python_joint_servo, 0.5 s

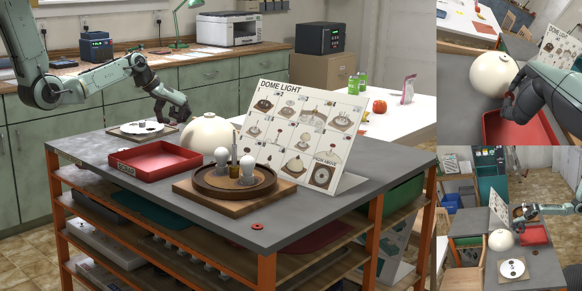R joints -30 7 95 -21 -69 49, 582 242 108, 4 16 -99, 97 -24 0, 11, tips 23 34 130, 24 74 131, 8 54 75, -14 52 67. Torso joints 836. Base. Camera 147 -1456 606, 32 90 -31, 94 -33 -1
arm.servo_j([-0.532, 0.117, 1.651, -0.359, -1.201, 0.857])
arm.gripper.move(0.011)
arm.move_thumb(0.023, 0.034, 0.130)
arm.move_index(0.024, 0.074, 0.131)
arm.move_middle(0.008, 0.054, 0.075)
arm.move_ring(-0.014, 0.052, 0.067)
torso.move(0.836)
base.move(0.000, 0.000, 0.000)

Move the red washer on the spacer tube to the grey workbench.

arm.servo_j([-0.739, 0.239, 1.314, -0.490, -1.084, 1.155])
arm.gripper.move(0.000)
arm.move_thumb(0.023, 0.044, 0.125)
arm.move_index(0.027, 0.062, 0.126)
